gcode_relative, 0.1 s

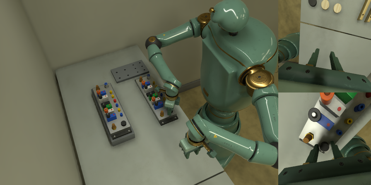R 381 30 847, 0 0 -100, -58 -81 0, 39. L 424 367 982, 0 0 -100, 99 11 0, 36. Camera 722 759 1920, -15 -64 -75, -96 28 -5

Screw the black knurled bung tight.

T1 G91 G1 X0.0 Y0.1 Z0.0 A0.0 B0.0 C0.0 S41.5
T2 G91 G1 X-0.1 Y0.1 Z0.0
